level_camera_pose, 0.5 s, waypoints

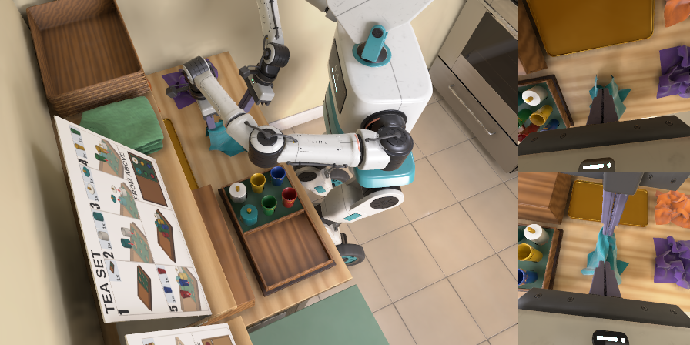R -39 1094 834, -43 89 -17, -36 0 93, 2. L -129 1094 798, 7 100 4, -37 -1 93, 2. Base. Camera 1230, 2 87 49, 100 -3 0
R490773458457589483464500593002 L468773450507600504463499593002 B500500500

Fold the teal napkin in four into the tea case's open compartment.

R490765458458589482460500592000 L468765448505600503460499592000
